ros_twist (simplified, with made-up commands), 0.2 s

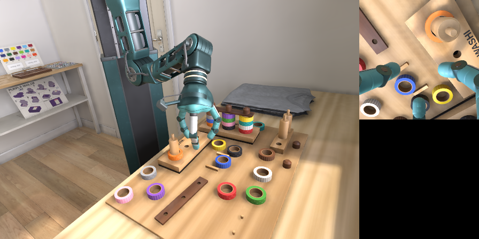R 380 114 100, 0 0 -100, -87 50 0, 56, tips 0 -36 152, 32 18 152, -32 18 152. Base. Camera 893 -65 436, -87 22 -45, 29 95 -10

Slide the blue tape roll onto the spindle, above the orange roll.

twist: {linear: {x: 0.073, y: 0.148, z: -0.114}, angular: {x: -0.02, y: 0.01, z: 0.09}}
gripper: {position: 0.056}
thumb: {thumb_x: 0.000, thumb_y: 0.000, thumb_z: 0.000}
index: {index_x: 0.000, index_y: 0.000, index_z: 0.000}
middle: {middle_x: 0.000, middle_y: 0.000, middle_z: 0.000}
cmd_vel: {linear: {x: 0.000, y: 0.000}, angular: {z: 0.00}}
